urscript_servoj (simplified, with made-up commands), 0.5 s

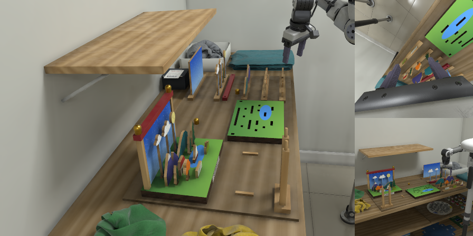R joints 48 114 -68 142 -63 97 -45, 491 92 212, 11 -22 -97, 63 77 -11, 73. Torso joints 631. Base. Camera 513 1434 635, 30 -84 -45, -95 -29 -9
servoj([0.8417, 1.9879, -1.1875, 2.4797, -1.1027, 1.6979, -0.7849])
rq_move(86)
set_torso([0.631])
set_base([0.000, 0.000, 0.0000])

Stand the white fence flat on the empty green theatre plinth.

servoj([0.7735, 1.9738, -1.3652, 2.4915, -1.2132, 1.7337, -0.4147])
rq_move(148)
